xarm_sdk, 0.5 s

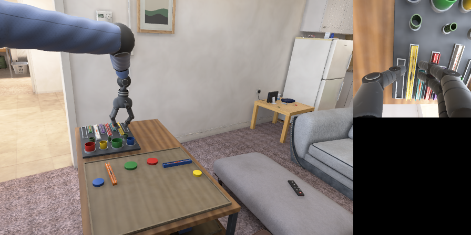R 928 -21 67, -7 6 -100, -83 56 9, 28, tips 0 -26 177, 15 24 178, -15 24 179. Base. Camera -41 -923 616, 82 45 -35, 49 -87 5
arm.set_servo_cartesian([927.7, -21.4, 67.0, 175.0, 0.4, -124.0])
arm.set_gripper_position(156)
arm.move_thumb(0.0, -26.0, 176.9)
arm.move_index(15.2, 24.4, 178.4)
arm.move_middle(-15.2, 24.5, 178.6)
base.move(0.0, 0.0, 0.0)

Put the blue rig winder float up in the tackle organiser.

arm.set_servo_cartesian([906.4, -114.8, 84.2, 176.2, 1.2, -106.4])
arm.set_gripper_position(169)
arm.move_thumb(0.0, -27.1, 176.8)
arm.move_index(15.2, 25.9, 178.7)
arm.move_middle(-15.2, 25.6, 178.6)
